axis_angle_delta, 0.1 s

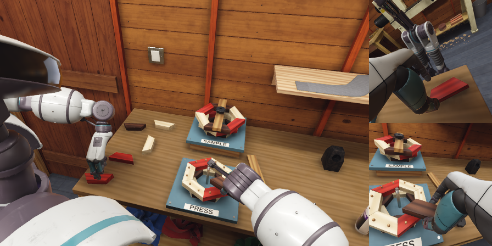R 552 -159 133, 3 34 -94, 100 -8 0, 19, tips 22 31 153, 23 84 154, 9 56 78. L 336 326 71, 1 0 -100, 80 60 0, 32, tips 21 -22 153, 21 -94 155, 9 -54 93. Base. Camera 3 -376 839, 63 49 -60, 62 -78 1

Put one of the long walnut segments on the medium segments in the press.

right position: -1.3 2.5 -0.1; rotation: 0.02 0.03 1.00 10.0; gripper: 0.4; thumb: 0.3 2.3 -0.6; index: 0.3 -2.3 -0.7; middle: 0.0 0.0 0.1
left position: -0.4 0.4 -1.3; rotation: 0.58 0.80 -0.15 0.3; thumb: 0.0 0.1 0.0; index: 0.0 0.0 0.0; middle: 0.0 0.0 -0.1
base: 0.0 0.0 0.0
